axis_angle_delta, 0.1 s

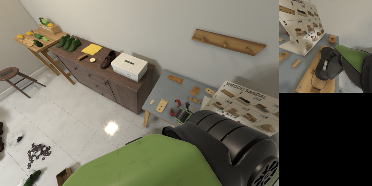R 146 -459 61, 21 -35 -91, -80 -60 4, 16, tips 15 25 124, 16 67 125, 6 45 63, -10 43 56. Base. Head -22 58. Camera 114 -26 748, 49 -20 -85, -38 -93 0

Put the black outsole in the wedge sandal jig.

position: 0.0 0.0 0.1; rotation: -0.88 0.40 0.26 0.2; gripper: 0.1; thumb: 0.0 0.8 -0.2; index: 0.1 -0.9 -0.2; middle: 0.0 0.0 0.0; ring: 0.0 0.0 0.1
base: 0.0 0.0 0.0
